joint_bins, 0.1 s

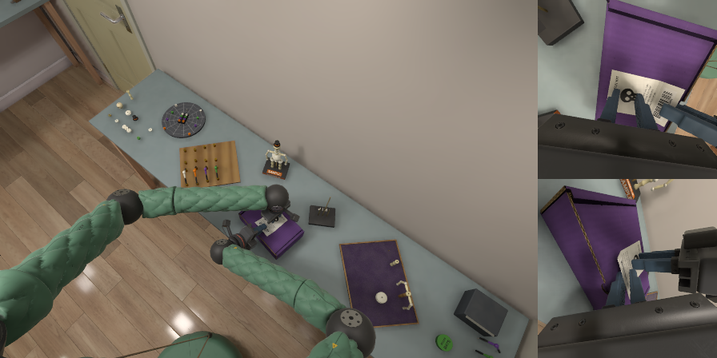R joints 65 10 -116 93 4 -91 31, 717 109 91, 85 -16 -50, 49 -10 87, 9. L joints 44 27 -63 86 49 -89 -51, 785 97 87, 1 0 -100, -98 18 -1, 27. Torso joints 931. Base. Camera 442 -145 1266, 35 28 -89, 62 -79 0

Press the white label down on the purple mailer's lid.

128 128 128 129 128 127 128 23 128 128 128 128 128 128 128 64 128 128 128 128
